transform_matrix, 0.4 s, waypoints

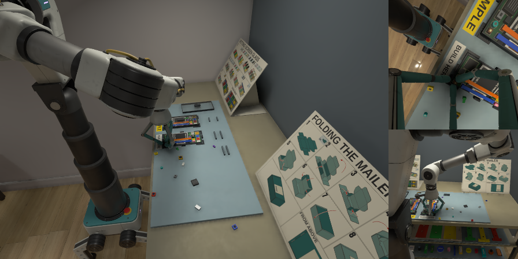R 358 -64 -2, 0 0 -100, 100 1 0, 14, tips 0 -14 167, 12 6 167, -11 6 167. Base. Camera 432 -774 633, 6 79 -61, 99 -11 -4
matrix: -0.010 1.000 -0.001 0.358 1.000 0.010 0.001 -0.064 0.001 -0.001 -1.000 -0.002; gripper: 0.014; thumb: 0.000 -0.014 0.167; index: 0.012 0.006 0.167; middle: -0.011 0.006 0.167
base: 0.000 0.000 0.000

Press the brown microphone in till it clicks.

matrix: -0.010 1.000 -0.001 0.359 1.000 0.010 0.002 -0.064 0.002 -0.001 -1.000 0.005; gripper: 0.012; thumb: 0.000 -0.011 0.167; index: 0.009 0.006 0.168; middle: -0.010 0.006 0.167
